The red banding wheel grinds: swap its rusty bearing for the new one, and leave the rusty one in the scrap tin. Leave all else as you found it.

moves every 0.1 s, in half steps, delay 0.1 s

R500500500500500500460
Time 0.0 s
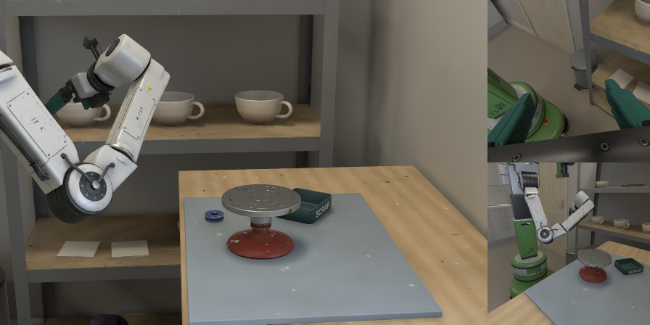C518 R398599663433557547560504580094e424618573

R503504497498504501460
R508512491494512500460
R515522482490522501500
R524528478488530502460e463518463
R529532472488534502460e463514449
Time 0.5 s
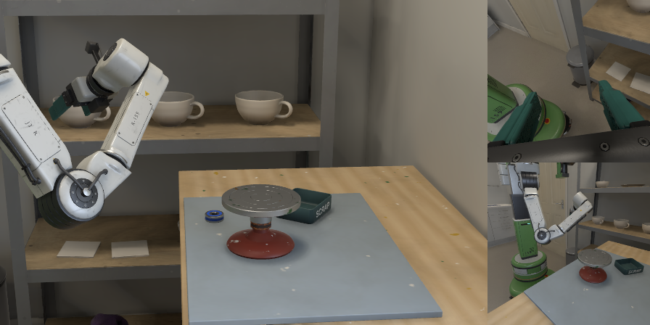C518 R401604660439559553570509570069e418621568

R532532469488536502463e453516450
R537532465491538505500e443516445
R538530463495538506500e438512438
R541528458500538506500e439504427
R543524457502538508500e438498423
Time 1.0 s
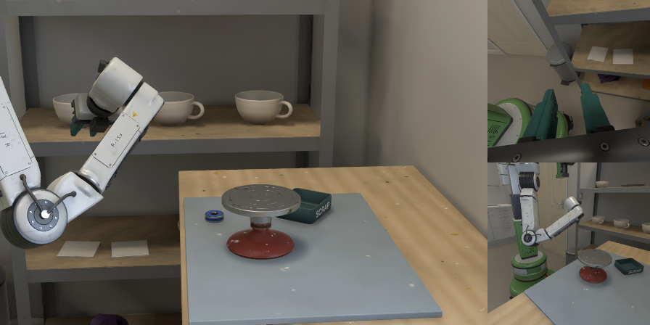C518 R411612651457560567589516542032e403624552

R544522454507538510500e428496431
R546520454510536512500e419498442
R548518453512534513500e418498453
R547514451514534512500e422494460
R547512451515534514500e426492465
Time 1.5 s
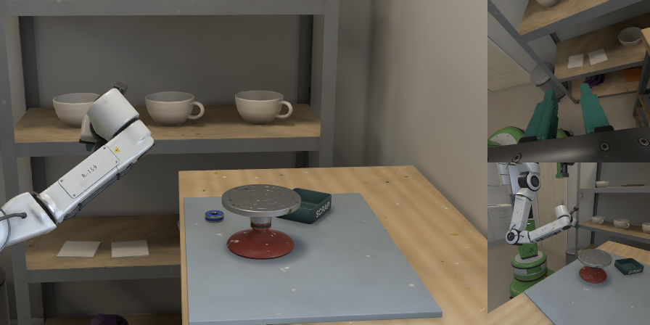C518 R423617639476549584596523514032e383623538

R547510451516532516500e431492474
R547508451518530517500e436494485
R547508451518530517500e443496491
R547508451518530517500e449498497
R547506451520530517500e453500503
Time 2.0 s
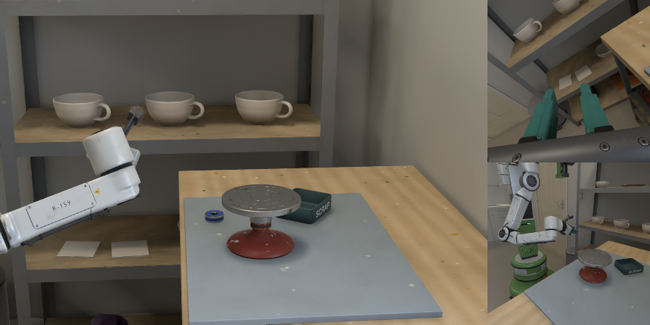C518 R434619627493534594593536494032e370622534

R547504449521528519500e459502509
R545504450521528519500e466504513
R546504452521526521500e471504515
R547504449519526521500e478504516
R549502449519526521500e482504516
